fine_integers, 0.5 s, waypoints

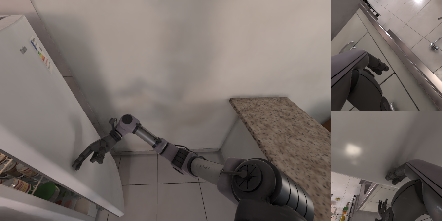R 564 -147 1010, -38 92 9, 85 39 -34, 96, tips 15 -12 123, 26 105 124, 5 106 125, -11 40 66, -27 38 59. L 547 394 775, 97 21 -11, 21 -98 -2, 96, tips 15 10 123, 26 -102 126, 5 -104 125, -16 -104 122, -39 -100 105. Base. Camera 194 -75 1517, 30 -65 -70, -91 -41 0
56420,-14728,101038,-10478,-10926,-6651,9600,1470,-1245,12277,2591,10530,12443,500,10648,12547,-1129,3984,6583,-2704,3760,5950,54739,39427,77533,-22222,-2146,-19889,9600,1513,975,12348,2554,-10181,12564,500,-10392,12516,-1585,-10354,12213,-3918,-9958,10453,0,0,0

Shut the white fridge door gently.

62558,-7402,101335,-10202,-9060,-8090,9600,1480,-1255,12275,2574,10674,12400,500,10578,12542,-1146,4014,6567,-2720,3757,5935,54776,39455,77539,-22230,-2129,-19897,9600,1490,1057,12354,2573,-10384,12460,500,-10319,12561,-1577,-10360,12213,-3929,-10123,10344,3,-3,1
